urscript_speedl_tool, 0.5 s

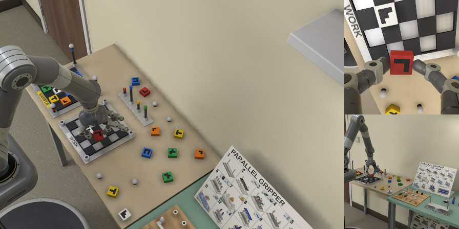R -246 1375 942, 5 100 1, 92 -5 38, 35, tips 0 -30 176, 30 116 164, 0 28 178, -30 116 164. Base. Camera 1476, 4 79 61, 100 -5 0

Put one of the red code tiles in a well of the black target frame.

speedl(in_tool([0.160, -0.060, -0.003, 0.01, -0.08, 1.52]), a=5)
rq_move(221)
set_thumb([0.000, 0.000, 0.000])
set_index([0.000, 0.000, 0.000])
set_middle([0.000, 0.000, 0.000])
set_ring([0.000, 0.000, 0.000])
set_base([0.000, 0.000, 0.000])
